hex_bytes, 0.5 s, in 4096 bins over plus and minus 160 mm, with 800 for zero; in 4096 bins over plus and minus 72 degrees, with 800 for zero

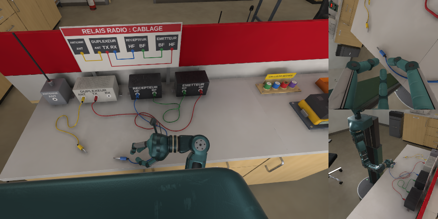R -105 594 243, -77 64 2, 64 77 -1, 24, tips 0 -20 152, 18 10 152, -18 10 152. Base. Head 86 52. Camera 653, 0 79 61, 100 0 0

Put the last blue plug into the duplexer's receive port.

7FA7988F680B80D80ED63800800800800800800800800800800800800800800
